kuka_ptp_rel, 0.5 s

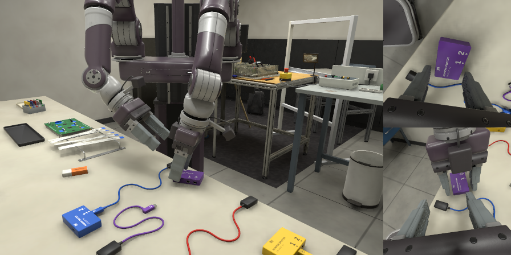R joints -2 39 44 75 85 47 31, 495 -9 89, 17 74 -66, 97 -24 -2, 67. L joints -10 61 21 58 23 43 -112, 543 47 26, -6 -26 -96, 97 -23 0, 58. Torso joints 793. Camera 1164 95 344, -95 -3 -31, -3 100 1

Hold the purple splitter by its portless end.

R: PTP_REL {A1 -3.65, A2 4.86, A3 -3.36, A4 -4.76, A5 0.10, A6 -1.19, A7 4.69}
L: PTP_REL {A1 1.23, A2 -9.45, A3 1.70, A4 9.47, A5 5.18, A6 -5.37, A7 28.82}
